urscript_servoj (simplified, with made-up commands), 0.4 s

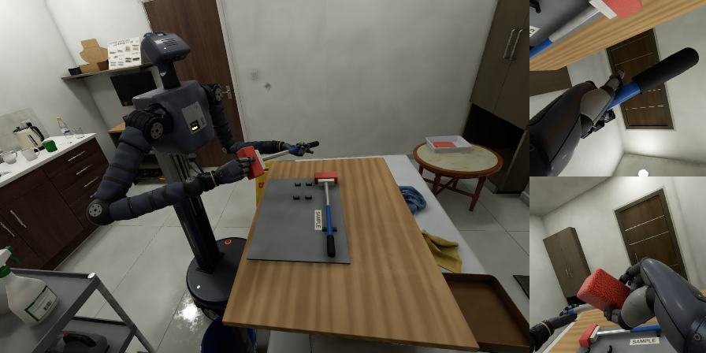R joints -17 52 -9 132 141 -4 -43, 422 -136 1159, 30 91 -28, 84 -12 53, 24, tips 16 19 124, 15 71 125, 6 45 63, -10 42 56, -22 41 51. L joints -4 12 -14 109 127 20 84, 576 227 1093, 77 23 59, -64 31 71, 0, tips 64 -97 79, 22 -39 61, 6 -39 53, -12 -37 47, -28 -40 60. Torso joints 838. Base. Camera 839 -858 1583, -38 77 -51, 92 36 -14
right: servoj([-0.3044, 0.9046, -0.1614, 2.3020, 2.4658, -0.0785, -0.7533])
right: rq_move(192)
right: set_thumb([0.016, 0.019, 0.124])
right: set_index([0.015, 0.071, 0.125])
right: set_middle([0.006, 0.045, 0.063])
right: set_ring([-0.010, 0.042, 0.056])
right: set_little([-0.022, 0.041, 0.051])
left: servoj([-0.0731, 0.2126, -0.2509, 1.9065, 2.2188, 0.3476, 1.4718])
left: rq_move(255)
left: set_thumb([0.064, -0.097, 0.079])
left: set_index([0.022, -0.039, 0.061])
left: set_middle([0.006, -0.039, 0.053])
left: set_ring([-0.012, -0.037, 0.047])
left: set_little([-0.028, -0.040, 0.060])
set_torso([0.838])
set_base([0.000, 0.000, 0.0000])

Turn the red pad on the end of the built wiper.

right: servoj([-0.3028, 0.9775, -0.1982, 2.3410, 2.4932, 0.0326, -0.6842])
right: rq_move(232)
right: set_thumb([0.020, 0.060, 0.109])
right: set_index([0.022, 0.031, 0.106])
right: set_ring([-0.011, 0.043, 0.056])
right: set_little([-0.021, 0.041, 0.051])
left: servoj([-0.0683, 0.2243, -0.2612, 1.9153, 2.2539, 0.3706, 1.4725])
left: set_thumb([0.064, -0.096, 0.080])
left: set_index([0.022, -0.041, 0.058])
left: set_middle([0.005, -0.044, 0.053])
left: set_ring([-0.013, -0.041, 0.046])
left: set_little([-0.028, -0.041, 0.058])
set_base([0.000, 0.000, -0.0001])
